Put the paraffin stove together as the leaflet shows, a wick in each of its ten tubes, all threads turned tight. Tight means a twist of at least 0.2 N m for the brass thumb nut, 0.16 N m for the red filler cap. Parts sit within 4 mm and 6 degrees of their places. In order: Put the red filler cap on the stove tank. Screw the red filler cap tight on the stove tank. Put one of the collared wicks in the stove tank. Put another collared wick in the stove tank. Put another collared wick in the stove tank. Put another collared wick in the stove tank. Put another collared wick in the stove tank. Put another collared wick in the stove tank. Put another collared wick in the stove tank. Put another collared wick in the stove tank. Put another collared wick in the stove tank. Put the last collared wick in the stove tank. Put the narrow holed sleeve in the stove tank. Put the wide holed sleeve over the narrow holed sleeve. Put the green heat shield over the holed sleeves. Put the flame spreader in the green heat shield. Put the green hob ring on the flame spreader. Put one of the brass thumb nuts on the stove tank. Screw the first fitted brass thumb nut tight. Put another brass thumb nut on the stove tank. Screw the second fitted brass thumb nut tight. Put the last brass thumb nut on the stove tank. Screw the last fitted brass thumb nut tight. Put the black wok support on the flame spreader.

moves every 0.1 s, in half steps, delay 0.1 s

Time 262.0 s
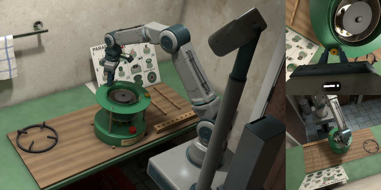C536 R492758627500600500478500402032e551664572

R502500500500404500500
R502500500500386500500
R500500498498384500500
R498500498500384498500
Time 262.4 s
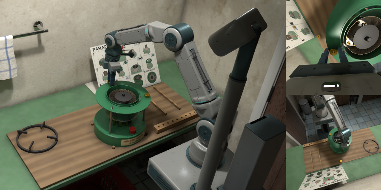C536 R492758626500600500544500410032e555664576

R500500502500384500500
R500500500500384500500
R500500500500384500500
R500500500500384500500e523508529
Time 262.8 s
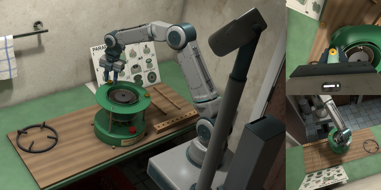C536 R492758626500600500596500472032e558665581

R500500500500384500500
R502500500500384500500
R500500498500384500500
R500500498500384500500
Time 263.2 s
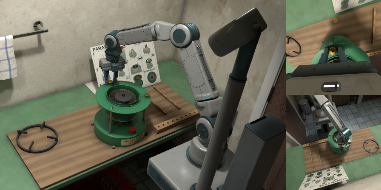C536 R492758626500600500585501553032e563666586

R500502500500386500500
R500502500500386500500e519516532
R500500500500384500500
R500500502500384500500
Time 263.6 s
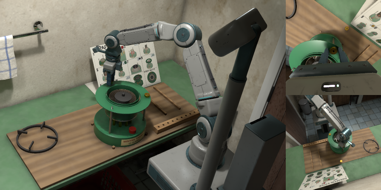C536 R492758626499600500518500598032e567668591

R500500500500384500500
R500500498500384500500
R500500500500384500500e519522530
R500500500500384500500
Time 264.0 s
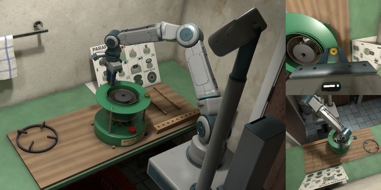C536 R492758626500600499439500579032e570672597

R500500500500384500500
R500500500500384500500
R500500500500384502500e517528530
R500500500500384502500
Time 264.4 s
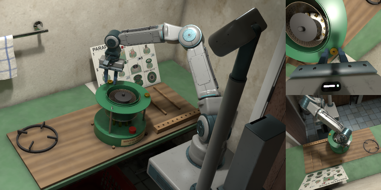C536 R492758626500600499400500508032e574677603

R500502500500384500500
R500500498500384500500
R500500500500384500500e512532527
R500500500500384502500
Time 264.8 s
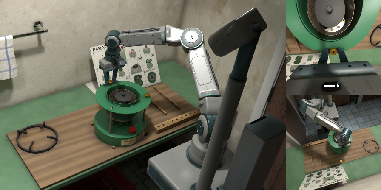C536 R492758626500600499428499431032e576683608

R500502500500398502500
R500500498500440500500
hold
R500500500500498500500
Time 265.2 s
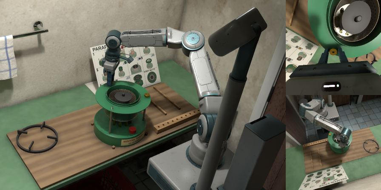C536 R492758626500600499477499403032e578688612

hold
R500500500500500500489
hold
hold
hold
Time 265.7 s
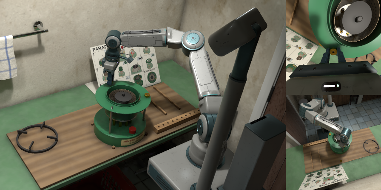C536 R492759627500600500478499403023e578688612

R500500500500514500500
R500500500500556500500e497490492
R500500500500596500500
R500500500500614500500
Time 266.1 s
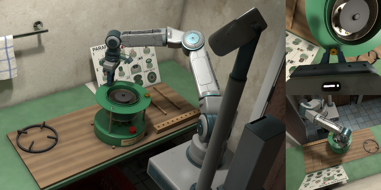C536 R492759626500600499462499408023e578687612

R500500500500616500500
R500500502500616500500e489474477
R502500502500616498500
R502500502500616498500
